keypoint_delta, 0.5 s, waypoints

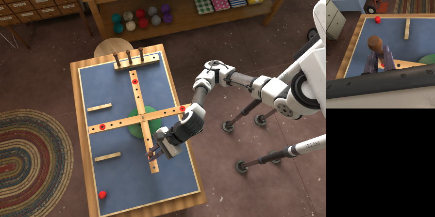R -51 904 111, -68 59 -45, -55 0 83, 13. Base. Camera 1062, 0 95 32, 100 0 0

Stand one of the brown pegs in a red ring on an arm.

R501512497491502514506501491
